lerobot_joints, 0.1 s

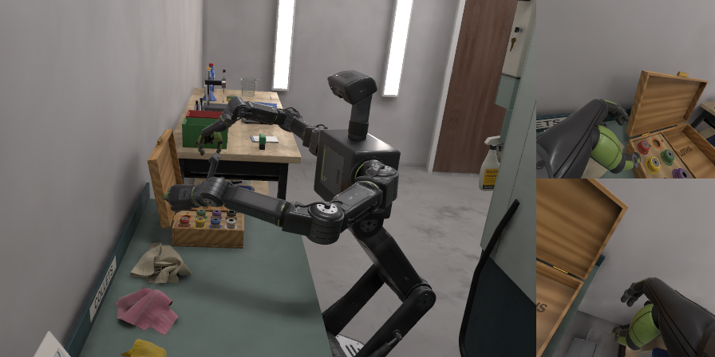R joints 95 90 -78 114 -110 81 -132, 427 -469 187, 1 1 -100, 90 -43 0, 46, tips 15 16 124, 23 77 126, 6 77 125, -10 41 66, -22 39 59. L joints 85 38 -78 75 -58 43 -160, 598 46 207, -24 -77 -60, -94 33 -5, 58, tips 15 -10 124, 23 -83 126, 7 -83 125, -10 -40 66, -22 -40 59. Torso joints 395. Base. Camera 797 1400 792, -30 -89 -35, -95 30 7
{"right_j1.pos": 95.1, "right_j2.pos": 90.0, "right_j3.pos": -77.6, "right_j4.pos": 113.5, "right_j5.pos": -110.4, "right_j6.pos": 80.7, "right_j7.pos": -131.9, "right_grip.pos": 47, "right_thumb_x.pos": 15.3, "right_thumb_y.pos": 16.4, "right_thumb_z.pos": 124.1, "right_index_x.pos": 23.3, "right_index_y.pos": 76.8, "right_index_z.pos": 125.7, "right_middle_x.pos": 6.1, "right_middle_y.pos": 77.2, "right_middle_z.pos": 125.4, "right_ring_x.pos": -9.7, "right_ring_y.pos": 40.6, "right_ring_z.pos": 65.6, "right_little_x.pos": -21.5, "right_little_y.pos": 39.0, "right_little_z.pos": 59.4, "left_j1.pos": 84.8, "left_j2.pos": 37.8, "left_j3.pos": -78.5, "left_j4.pos": 75.4, "left_j5.pos": -58.0, "left_j6.pos": 43.0, "left_j7.pos": -159.9, "left_grip.pos": 60, "left_thumb_x.pos": 14.7, "left_thumb_y.pos": -10.2, "left_thumb_z.pos": 124.3, "left_index_x.pos": 23.4, "left_index_y.pos": -83.5, "left_index_z.pos": 125.5, "left_middle_x.pos": 6.7, "left_middle_y.pos": -82.9, "left_middle_z.pos": 125.0, "left_ring_x.pos": -9.8, "left_ring_y.pos": -39.8, "left_ring_z.pos": 66.0, "left_little_x.pos": -21.5, "left_little_y.pos": -39.5, "left_little_z.pos": 59.2, "t1.pos": 395.2, "forward.pos": 0.0, "left.pos": 0.0, "turn_left.pos": 0.0}

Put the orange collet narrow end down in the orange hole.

{"right_j1.pos": 95.2, "right_j2.pos": 90.0, "right_j3.pos": -77.5, "right_j4.pos": 113.4, "right_j5.pos": -110.3, "right_j6.pos": 80.9, "right_j7.pos": -132.0, "right_grip.pos": 48, "right_thumb_x.pos": 15.3, "right_thumb_y.pos": 16.2, "right_thumb_z.pos": 124.1, "right_index_x.pos": 23.3, "right_index_y.pos": 76.9, "right_index_z.pos": 125.7, "right_middle_x.pos": 6.1, "right_middle_y.pos": 77.2, "right_middle_z.pos": 125.4, "right_ring_x.pos": -9.7, "right_ring_y.pos": 40.6, "right_ring_z.pos": 65.6, "right_little_x.pos": -21.1, "right_little_y.pos": 39.5, "right_little_z.pos": 59.0, "left_j1.pos": 84.3, "left_j2.pos": 33.4, "left_j3.pos": -76.8, "left_j4.pos": 67.2, "left_j5.pos": -54.6, "left_j6.pos": 42.9, "left_j7.pos": -157.7, "left_grip.pos": 61, "left_thumb_x.pos": 14.8, "left_thumb_y.pos": -10.7, "left_thumb_z.pos": 124.2, "left_index_x.pos": 23.4, "left_index_y.pos": -83.5, "left_index_z.pos": 125.2, "left_middle_x.pos": 6.7, "left_middle_y.pos": -83.0, "left_middle_z.pos": 125.0, "left_ring_x.pos": -9.8, "left_ring_y.pos": -39.8, "left_ring_z.pos": 66.0, "left_little_x.pos": -21.3, "left_little_y.pos": -39.5, "left_little_z.pos": 58.6, "t1.pos": 395.1, "forward.pos": 0.0, "left.pos": 0.0, "turn_left.pos": 0.0}
